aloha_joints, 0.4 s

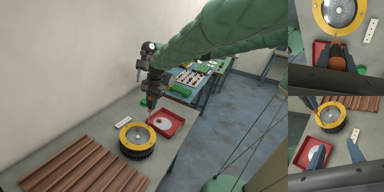R joints 43 45 -44 91 96 -72 -57, 834 -241 265, 7 71 -70, 99 -10 0, 50. L joints 102 12 -128 91 103 -55 118, 786 -51 229, 0 0 -100, 74 -67 0, 27. Torso joints 885. Base. Camera 841 551 658, -2 -85 -53, -100 -3 9
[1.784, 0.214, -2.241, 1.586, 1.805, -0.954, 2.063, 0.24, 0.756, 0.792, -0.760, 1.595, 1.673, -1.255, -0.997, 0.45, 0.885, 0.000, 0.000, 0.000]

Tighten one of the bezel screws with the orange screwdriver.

[1.724, 0.251, -2.164, 1.584, 1.729, -1.009, 1.737, 0.00, 0.757, 0.791, -0.760, 1.596, 1.673, -1.256, -0.996, 0.45, 0.885, 0.000, 0.000, 0.000]
